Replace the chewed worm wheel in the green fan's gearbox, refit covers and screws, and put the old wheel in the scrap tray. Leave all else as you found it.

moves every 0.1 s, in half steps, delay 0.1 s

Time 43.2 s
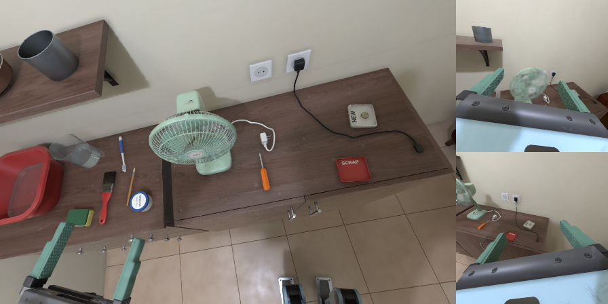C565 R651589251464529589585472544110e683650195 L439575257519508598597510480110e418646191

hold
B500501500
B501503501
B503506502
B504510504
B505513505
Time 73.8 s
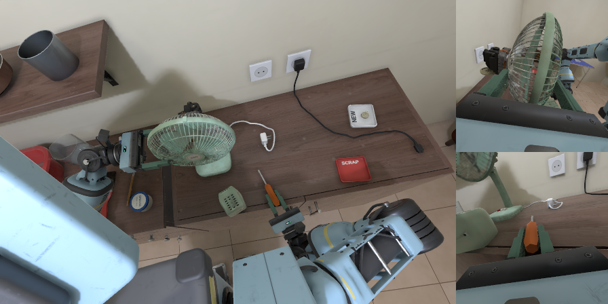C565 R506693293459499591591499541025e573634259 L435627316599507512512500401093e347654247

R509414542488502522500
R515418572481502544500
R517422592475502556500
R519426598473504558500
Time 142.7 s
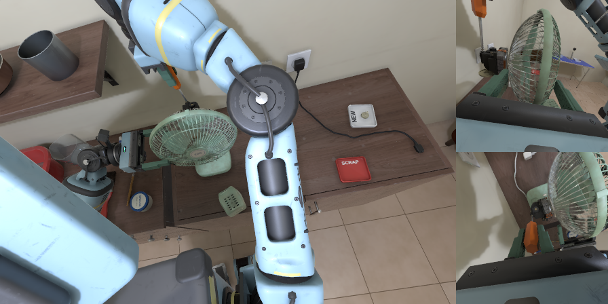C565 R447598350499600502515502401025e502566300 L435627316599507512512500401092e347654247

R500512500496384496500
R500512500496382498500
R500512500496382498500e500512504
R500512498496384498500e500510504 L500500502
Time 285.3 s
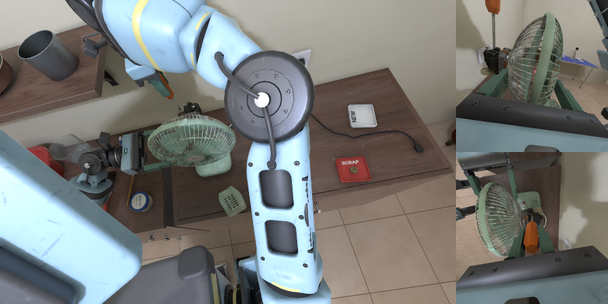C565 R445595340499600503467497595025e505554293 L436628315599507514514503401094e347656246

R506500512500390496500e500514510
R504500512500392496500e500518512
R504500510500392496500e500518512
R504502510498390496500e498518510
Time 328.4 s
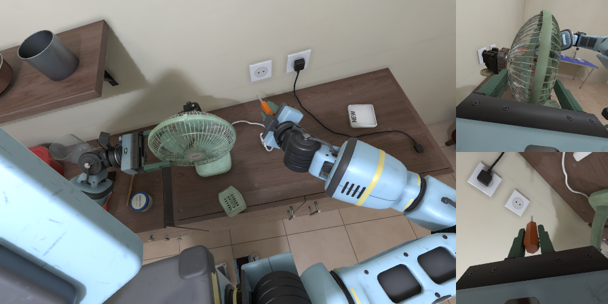C565 R508636345470539587448570451025e584605251 L436628315599507515514502401094e347656246

R510532482532476482500
R506528482530478482500
R506526482530478482500
R508530480530480478500
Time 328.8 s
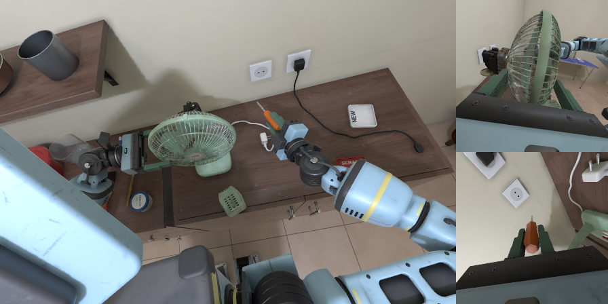C565 R510644341458522588469588463025e587610242 L436628315599507515514502401094e347656246

R506532474528484472500e502518476
R504532470528486468500e502498488
R502536468530486466500e502488498
R499544456535490452500e502482506
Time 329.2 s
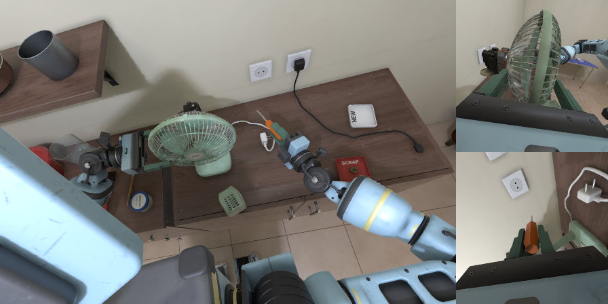C565 R511651336451513586492598480025e587614237 L436628315599507514514502401094e347656246

R497554442541496435500e500474522
R495554432543500427500e497474538
R491552428543500427500e493482552
R489550428541500429500
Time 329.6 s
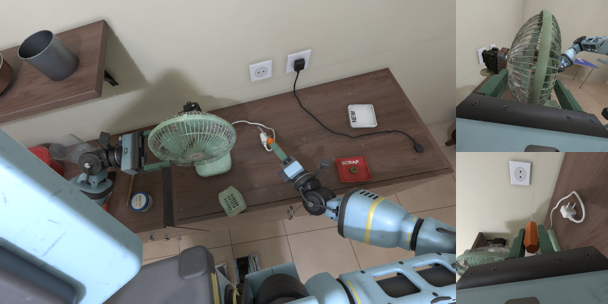C565 R511662324452510587537593509025e587609241 L436628315599507514514502401094e347656246

R487550428541502429500e477516568
R487548426543502429500e473534572
R487550426543500429500
R489550430543500429500
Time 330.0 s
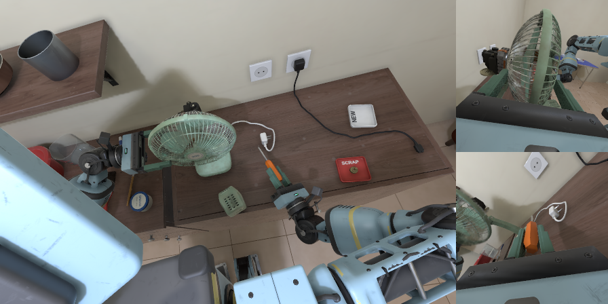C565 R508673307458507590578554532025e582612255 L436628315599507514514502401094e347656246

R491550436541500433500
R493554454527500454500e462570529
R496562476512502480500e472564508
R498556490e482550496
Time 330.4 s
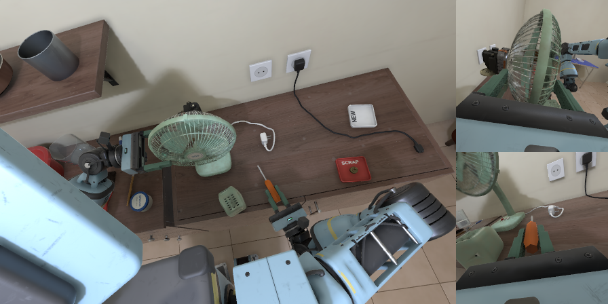C565 R506685294460500591591503540025e574627266 L436628315599507514514502401094e347656246

R500542496500500498500e492532490
R502522500e498514492
R500508500e500504496
hold
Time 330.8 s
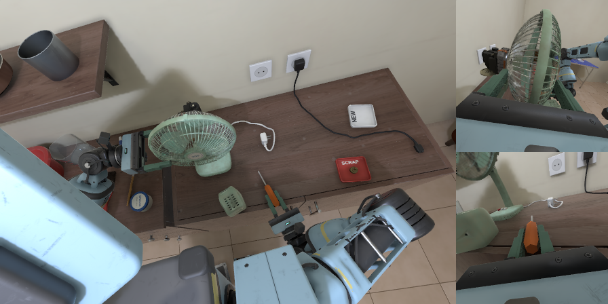C565 R506693293460499592592499540025e571634265 L436628315599507514514502401094e347656246

hold
R500506502498500502517
hold
hold
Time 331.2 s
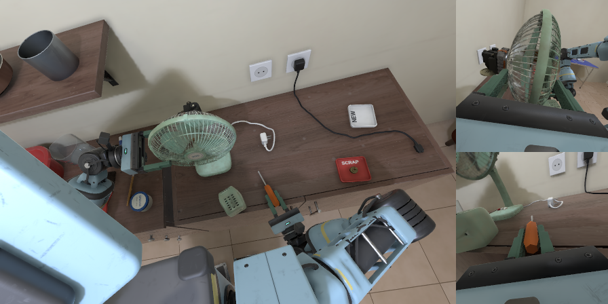C565 R506693293460500592592499540029e571634264 L436628315599507514514502401094e347656246

hold
R506506502
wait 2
R504504506486500494500e518478488
R504500510468500486500e538450469
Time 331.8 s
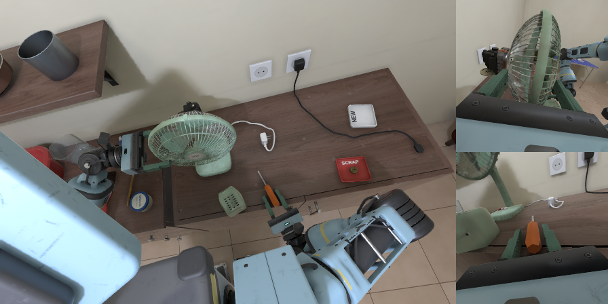C565 R505693293460500592592499540041e571635264 L436628315599507514514502401094e347656246

R502496512460500483500e543436461
R498494512458500483500e536436466
R496496508458500483500
R498498506458500483500
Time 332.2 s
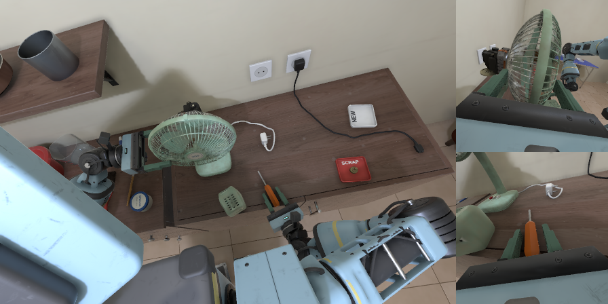C565 R506693295462529588592499540042e579623258 L436628315599507514514502401094e347656246

R498500502472500488500
R498500500488498496500
hold
R502500500500500500500
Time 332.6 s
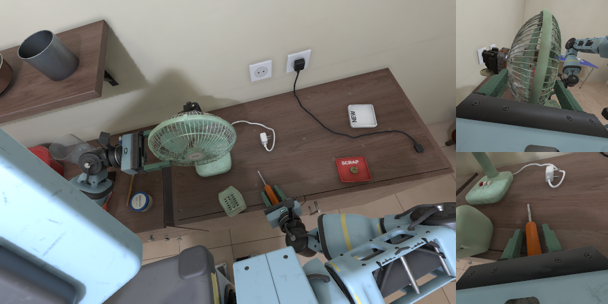C565 R505693295465550579592500540042e582615254 L436628315599507514514502401094e347656246

R500500498500500500494
hold
R500500500
R500500500500500500494
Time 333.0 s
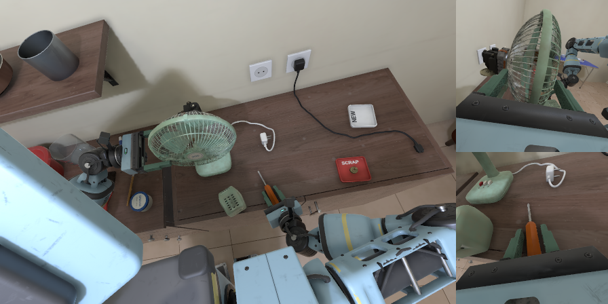C565 R505693295465550579591500540036e582615254 L436628315599507514514502401094e347656246

hold
R500500500500500500494
hold
R500500500500500500494
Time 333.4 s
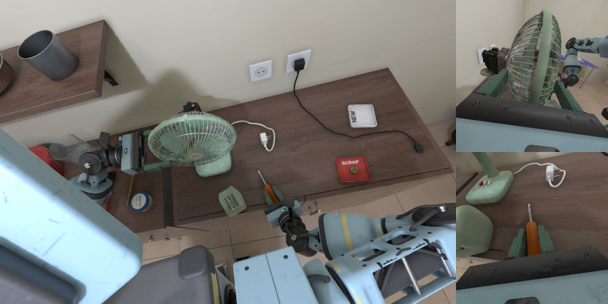C565 R505693295465550579591500540025e582615254 L436628315599507514514502401094e347656246

hold
hold
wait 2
R496474522500502500500 L474498496
R491452550500508500500 L446498493
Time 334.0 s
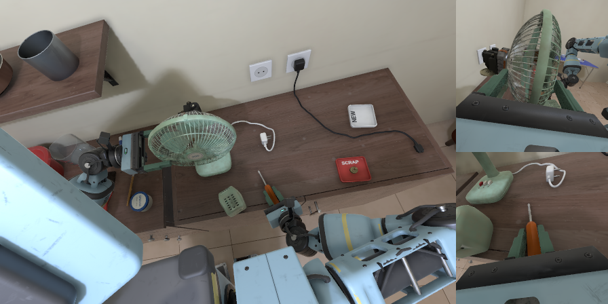C565 R505692296465550579592500540025e582615254 L435628315599507514514502401094e347656246

R483464576500526500500 L434500493
R481492586502544500500 L440510499502500500500
R487520554502540500500 L464540522508500504500
R494538512500526500500 L489572544514502508500
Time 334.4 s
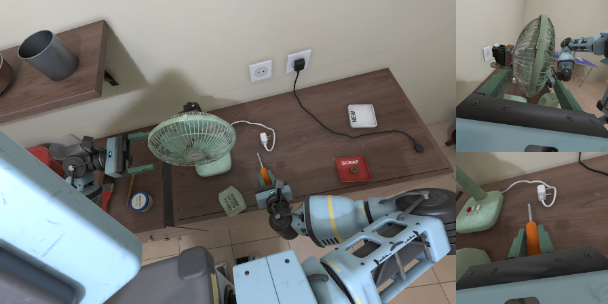C565 R501687311483549585598500519025e578619262 L422629315599507515515504401094e341656241

R502536492500512500500e474530526 L505586550516502508500
R502526492e486514512 L511588552516502508500
R500512496 L521586554516500510500
L535578556516500510500
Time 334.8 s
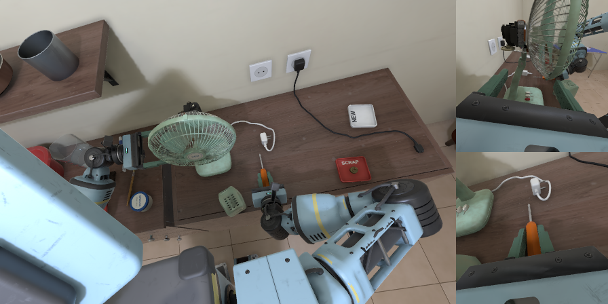C565 R501693311490549587599500511025e572626268 L423648326598511514512517402094e348657245

L559560551
L579536545
L588520537
L586512529
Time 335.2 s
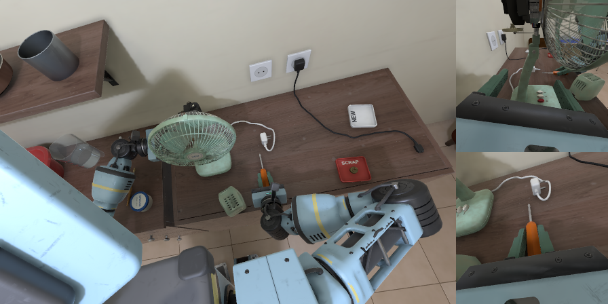C565 R501693311490549587599500511025e572626268 L437659336598513514511523403094e362656253

L570510521
L556508513
L550508509
L546506507
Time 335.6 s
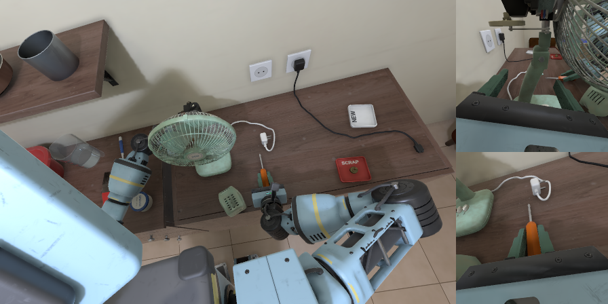C565 R501693311490549587599500511025e572626268 L452661340598514514511523403094e374653258

L528502506
hold
L500500500
hold
R500508498498500500540 L500502500500500500462
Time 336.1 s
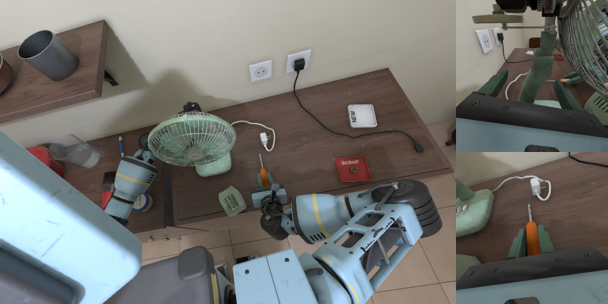C565 R501693311490549587599500511025e572626268 L457662341598514515511523403094e379652260

R500508498498500500540
R500506498498500500540 L500500502
R500500500500500500540
R500500500500500500540
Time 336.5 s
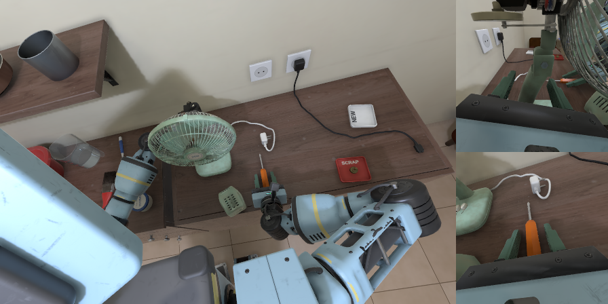C565 R501694311490550586599500511056e572627268 L457662341598514515511523403058e379652260

R500500500500500500535
hold
hold
hold
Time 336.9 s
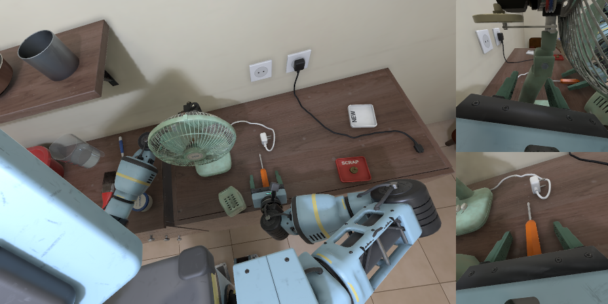C565 R501694311490550586599500511092e572627268 L457662341598514515511523403056e379651260

hold
R500496498
R500470494
R496442490502498500500
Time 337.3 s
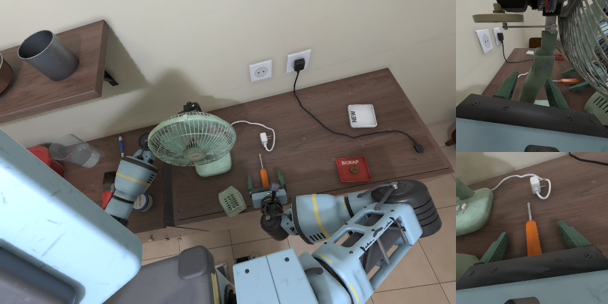C565 R501693310490550586599500511100e572627268 L457662341598514515511523403056e379651260

R484434492520490506500
R472440496538480511500
R462450499548474515500
R454454493554472517500
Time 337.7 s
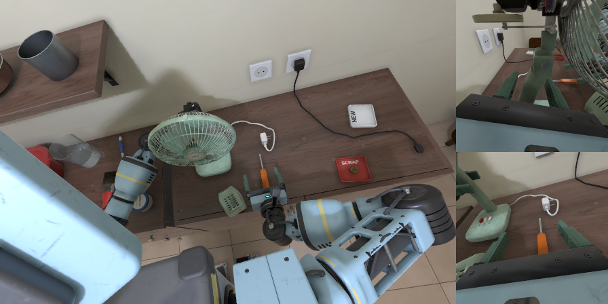C565 R497679309479532592598502521100e575624265 L457662341598514515511523403056e379651260

R444454475550474517500e478536516
R437454455544476515500e472542520
R433456441540478513500e466550518
R433462431536482512500e458558519
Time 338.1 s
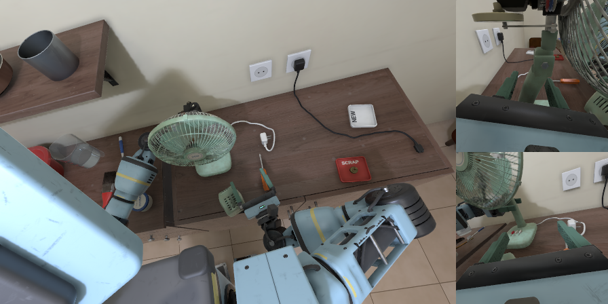C565 R484669302460494591591502541100e571631267 L457662341598514515511523403056e379652260

R429474433524488508500e448564519
R431488445510494502500e446564515
R458496469504498500500
R486498490
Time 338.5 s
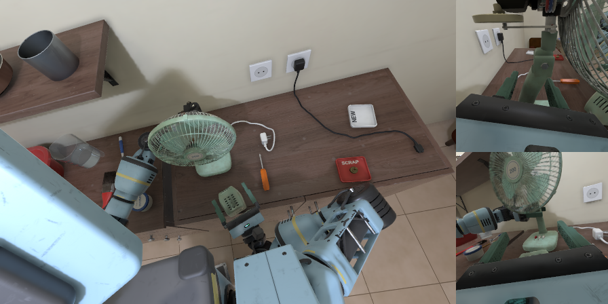C565 R470664289453480586588500548100e561644271 L457662341598514515511523403056e379651260

hold
hold
hold
hold
R500532500
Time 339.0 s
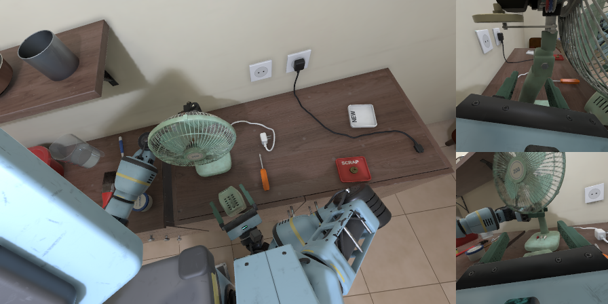C565 R469664288453479586588500548100e559646271 L457662341598514515511523403056e379652260

R500562500
R500568500
R500562500e478524500
R500552500
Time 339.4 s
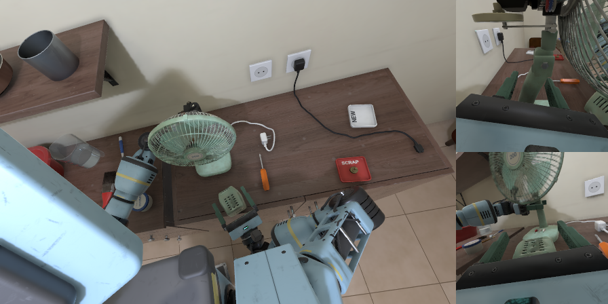C565 R469675289453479586588500548100e557650270 L457662341598514515511523403056e379652260

R500538500
R500520500
R500506500
hold
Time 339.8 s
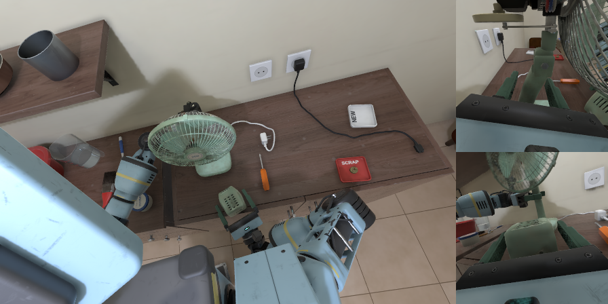C565 R470683289453479586588499548100e554654270 L457662341598514515511523403056e379652260

hold
R500500500500500500491 L500500500500500500491
hold
L500500500500500500491
R500500500500500500491
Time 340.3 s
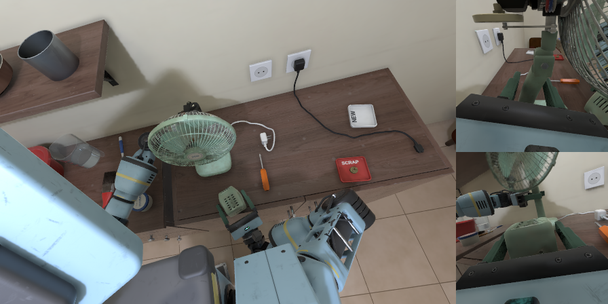C565 R469683289453479586588499548091e554654270 L457662341598514515511523403047e379652260

L500500500500500500491
R500500500500500500491
L500500500500500500491
R500500500500500500491
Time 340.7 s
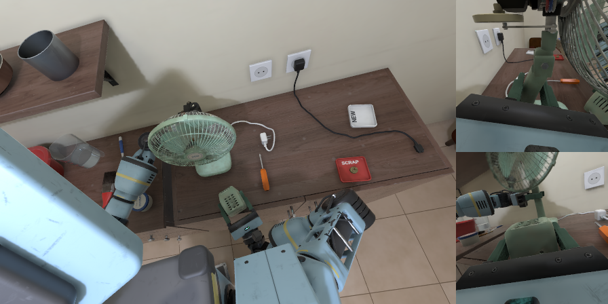C565 R469683289453479586588499548076e554654270 L457662341598514515511523403031e379652260

hold
hold
L502502498498500500491
hold
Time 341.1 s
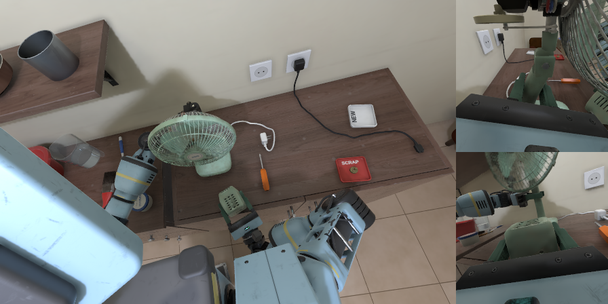C565 R469683289453479586588500548076e554654270 L457662341598514515511524404027e379652260

hold
Re506502492
Re516506472
Re523510458
Re523510454
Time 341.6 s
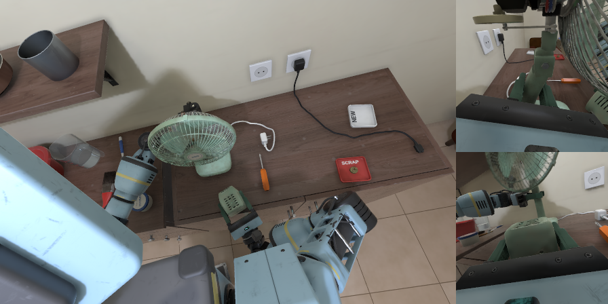C565 R469683289453479586588500548076e555655267 L457662341598514515511524404027e379652260

Re521510454
Re519510454
Re517510454
Re515510454
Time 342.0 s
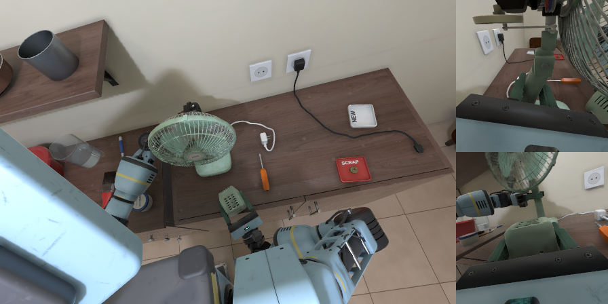C565 R469683289453479586588500548076e560657257 L457662341598514515511524404027e379652260

Re511508452
Re509508452
Re507510452
Re505510450
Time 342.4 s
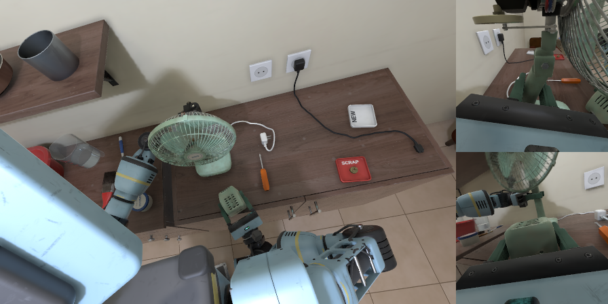C565 R469683289453479586588499548076e563659246 L457662341598514515511525404027e379651260

Re503510450
Re501510448
Re499510448
Re497508446
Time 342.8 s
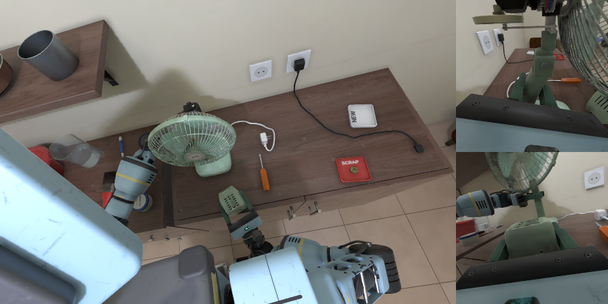C565 R469683289453479586588499548076e564661235 L457662341598514515512525404027e378652260

Re493508444
Re491508444
Re487508444
Re485508442
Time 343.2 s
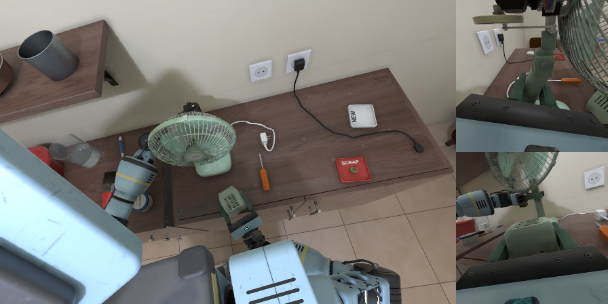C565 R469683289453479586588499548076e562663220 L457662341598514515512525404027e379652260

Re481508442
Re479508442
Re475508442
R500500500e473508444
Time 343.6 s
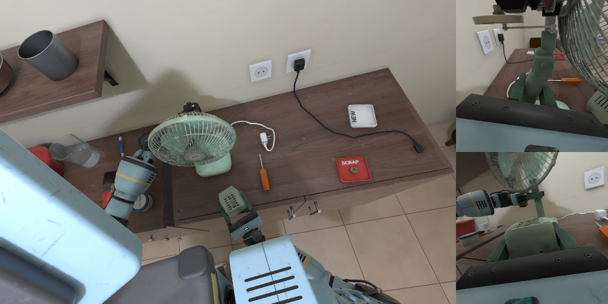C565 R469683289453479586588500548076e559664211 L457662341598514515512525404027e379652260

Re471506448
R502492500e473502452
R504460502e487492460
R512432512498500500500e504484470
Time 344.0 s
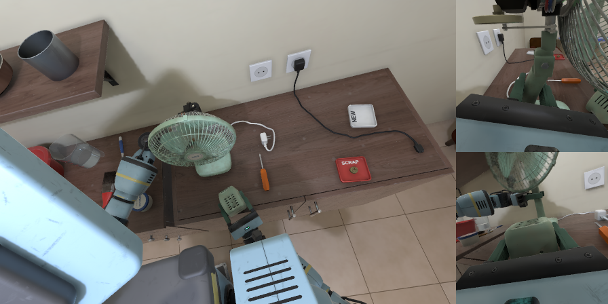C565 R469682289453479586588500548076e553665199 L457662341598514515512525404027e378652260

R537440538494498496500e524476492
R561460561490494494500e542472517
R575476577488492492500e555468537
R581488581486494490500e559462549
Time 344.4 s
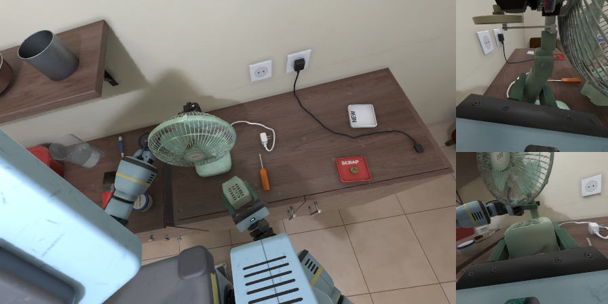C565 R477670296450484585586500550076e558660197 L457662341598514515512525404027e378652260

R583492583486494490500e561454559
R585494583486494492500e565442569
R587494583486494492500e571422583
R585492583486492490500e569400595
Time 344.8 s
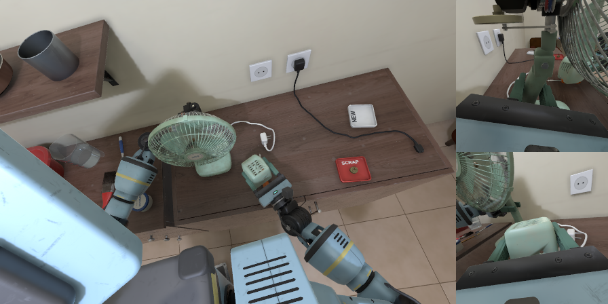C565 R495668314444497583583499556076e573649211 L457662341598514515512525404026e379652260

R579488587488492490500e555392599
R569482587486494490500
R549478581480500488500
R531476576474506486500
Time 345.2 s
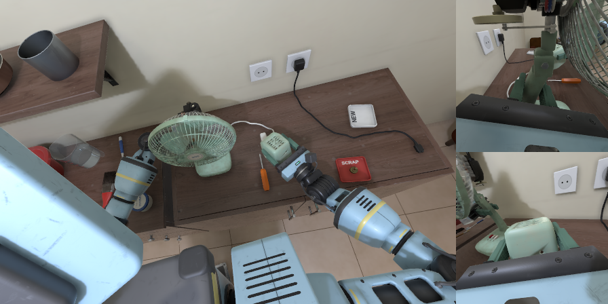C565 R511665333439510579579499561076e585626233 L457662341598514515512525404026e378652260

R519474564476508486500e482556502
R505478546480508488500e466606486
R496482534482508490500e466588502
R494484530482508490500e476542526
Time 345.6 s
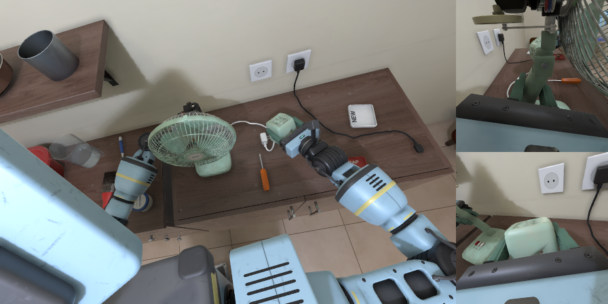C565 R515659347445529578582502557076e582633237 L457662341598514515512525404026e378652260

R494484530482508490500e487510540
R494484530482508492500e491496548
R494482530482510490500e493488552
R488478534480510488500
